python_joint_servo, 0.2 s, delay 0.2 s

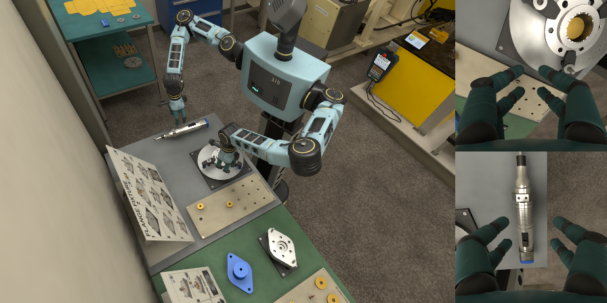R joints 48 94 -72 132 -104 71 -29, 317 -349 101, 0 0 -100, -36 -93 0, 59, tips 19 -38 131, 19 38 131, -19 37 131, -19 -38 131. L joints 96 20 -115 113 -93 67 -76, 356 25 105, 0 -1 -100, -98 -21 0, 19, tips 18 17 131, 19 -17 131, -19 -17 131, -19 17 131. Torso joints 804. Base. Camera 845 428 1079, -45 -38 -81, -69 72 5
right.servo_j([0.845, 1.645, -1.262, 2.300, -1.821, 1.231, -0.499])
right.gripper.move(0.059)
right.move_thumb(0.019, -0.038, 0.131)
right.move_index(0.019, 0.038, 0.131)
right.move_middle(-0.019, 0.037, 0.131)
right.move_ring(-0.019, -0.038, 0.131)
left.servo_j([1.679, 0.357, -1.998, 1.974, -1.630, 1.166, -1.327])
left.gripper.move(0.019)
left.move_thumb(0.018, 0.017, 0.131)
left.move_index(0.019, -0.017, 0.131)
left.move_middle(-0.019, -0.017, 0.131)
left.move_ring(-0.019, 0.017, 0.131)
torso.move(0.804)
base.move(0.000, 0.000, 0.000)

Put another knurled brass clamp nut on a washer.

right.servo_j([0.848, 1.648, -1.259, 2.302, -1.817, 1.235, -0.500])
right.move_thumb(0.018, -0.038, 0.131)
right.move_middle(-0.019, 0.038, 0.131)
left.servo_j([1.697, 0.552, -2.030, 1.906, -1.597, 1.165, -0.708])
left.gripper.move(0.018)
left.move_index(0.019, -0.018, 0.131)
left.move_middle(-0.019, -0.017, 0.132)
torso.move(0.802)
